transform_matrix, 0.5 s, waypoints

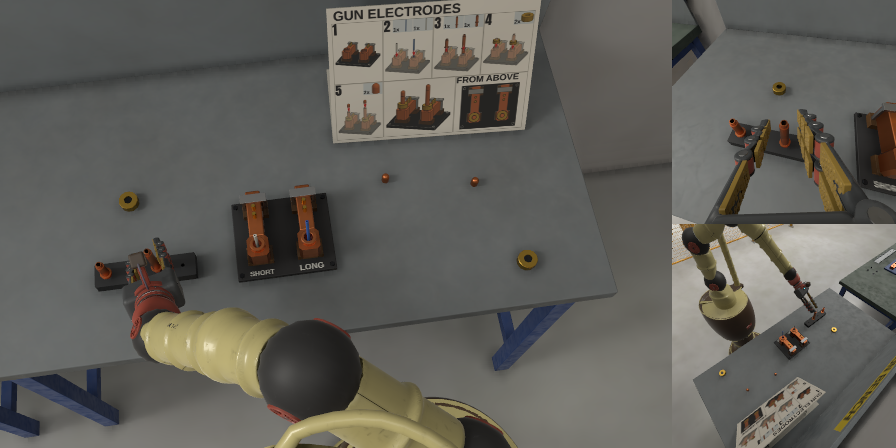R 619 280 142, 76 -4 -65, -5 -100 1, 38. Camera 38 174 1428, 35 -17 -92, -44 -90 0
matrix: 0.652 -0.051 0.756 0.619 -0.027 -0.999 -0.044 0.280 0.757 0.009 -0.653 0.142; gripper: 0.038

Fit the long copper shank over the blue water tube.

matrix: 0.650 -0.045 0.759 0.639 -0.027 -0.999 -0.036 0.278 0.759 0.003 -0.651 0.096
